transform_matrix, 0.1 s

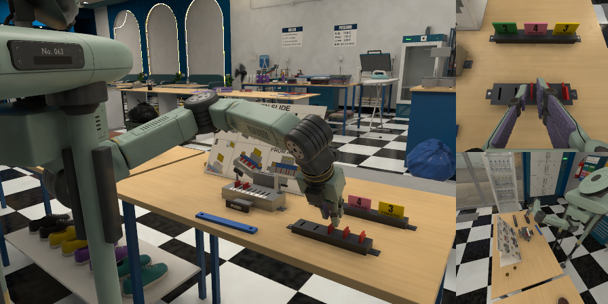R 381 -554 68, 50 -23 -83, -41 -91 0, 16. Base. Camera -380 -508 415, 94 24 -26, 24 -97 -3
matrix: 0.759 -0.415 0.503 0.381 -0.345 -0.910 -0.230 -0.554 0.553 0.001 -0.833 0.068; gripper: 0.016
base: 0.000 0.000 0.000

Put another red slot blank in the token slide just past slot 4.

matrix: 0.759 -0.415 0.501 0.381 -0.345 -0.910 -0.231 -0.553 0.552 0.002 -0.834 0.062
